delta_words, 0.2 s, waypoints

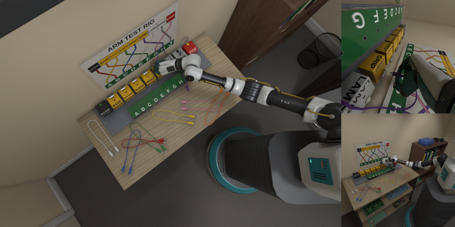R -65 988 476, -57 52 63, -75 -2 -66, 1, tips 17 35 106, 19 57 108, 6 45 63, -10 43 56, -22 42 51. Base. Camera 1096, 1 98 19, 100 -1 0

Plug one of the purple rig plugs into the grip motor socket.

R right 1 down 17 near 2 cw 1 tipleft 2 close 1t501505498i501495498m500500500r500500500l500500500 B500500500
